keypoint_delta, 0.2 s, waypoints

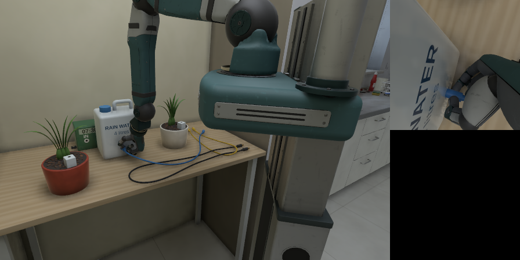R -285 426 862, -85 52 14, 53 80 27, 2, tips 15 35 106, 18 58 110, 6 46 63. Base. Camera 466, 1 35 94, 100 -4 0

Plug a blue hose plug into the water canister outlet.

R493495505500501502495494500t505519486i506474479m500500500 B500500500
